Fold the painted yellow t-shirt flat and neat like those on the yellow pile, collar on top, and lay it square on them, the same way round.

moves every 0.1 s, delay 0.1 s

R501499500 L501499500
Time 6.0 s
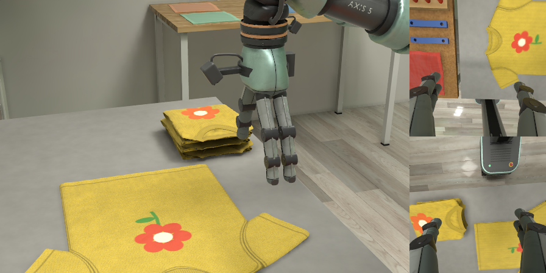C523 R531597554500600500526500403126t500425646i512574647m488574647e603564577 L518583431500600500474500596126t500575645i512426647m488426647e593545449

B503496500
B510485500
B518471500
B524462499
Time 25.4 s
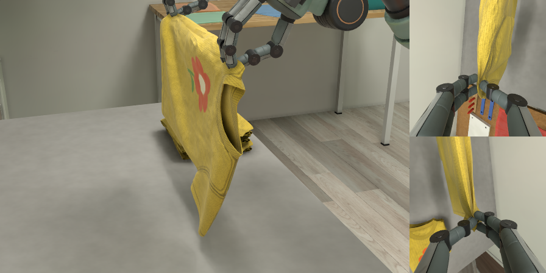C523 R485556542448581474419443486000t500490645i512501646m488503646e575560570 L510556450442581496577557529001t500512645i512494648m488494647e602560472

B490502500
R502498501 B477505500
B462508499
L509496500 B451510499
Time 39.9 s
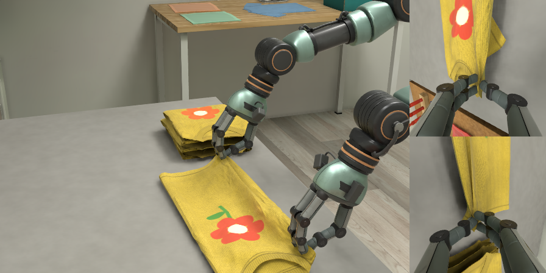C523 R510633540453587486416451478000t500490645i512501646m488503646e609556572 L540632449453587489584549524001t500512645i512494648m488494647e642559472

R508503502502500498500 L509503503499500498500
R508503502 L509503503499500498500
hold
hold
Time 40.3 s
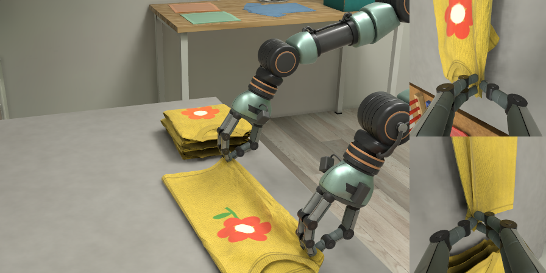C523 R513634541456589488414454477000t500490645i512501646m488503646e611557572 L543634450456589488586546524001t500512645i512494648m488494647e644560473

L501500500
hold
R501499501 L501499500
hold
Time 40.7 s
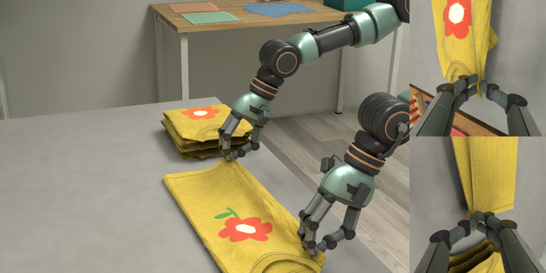C523 R513635541456589488414454477000t500490645i512501646m488503646e611557572 L544635451456589488586545524001t500512645i512494648m488494647e644560473

hold
hold
R502501501501500499500 L502501501
R503503501 L503503501500500499500
R503503500500500499500 L504504501
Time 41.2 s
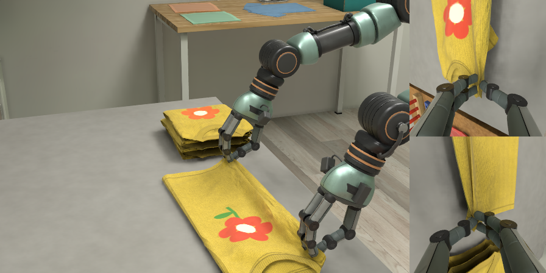C523 R514635541456589489414455476000t500490645i512501646m488503646e611557572 L544635451456589488586545524001t500512645i512494648m488494647e644560474

R504503501 L504503501500501499500
R503503502500500499500 L504504501
R504504501 L504504501
R503504501500500499500 L504504501500500499500
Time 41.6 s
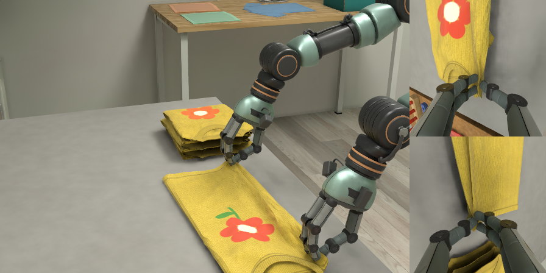C523 R515637541458590489413456476000t500490645i512501646m488503646e611557572 L545637451458590489587544523001t500512645i512494648m488494647e644560473

R503504501 L504504501
R502504501501500499500 L503504501501500499500
R502504501 L503504501
L502502500500500499500
